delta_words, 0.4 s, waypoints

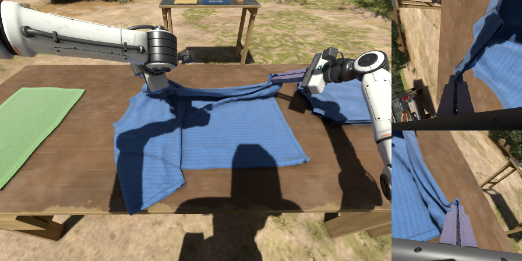R 313 349 576, -53 53 66, 48 -46 75, 3. L -174 286 502, -42 58 70, 29 82 -50, 3. Base. Head 0 49. Camera 1245, 0 75 66, 100 0 0

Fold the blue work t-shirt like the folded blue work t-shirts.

R left 1 up 6 away 21 tipnear 4 cw 11 tipleft 7 close 3 L left 10 up 33 away 50 tipaway 2 cw 6 tipleft 3 close 3 B500500500
